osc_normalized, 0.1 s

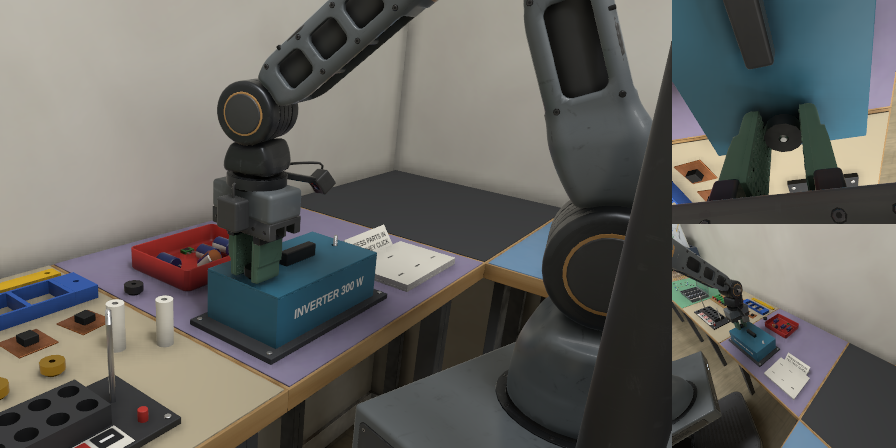R 387 195 91, 1 -1 -100, -96 -27 0, 25. Base. Camera -208 537 378, 75 -58 -32, -59 -80 7

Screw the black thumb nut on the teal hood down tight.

[0.001, 0.000, 0.000, -0.005, 0.011, -0.035, 1.00, 0.000, 0.000, 0.000]
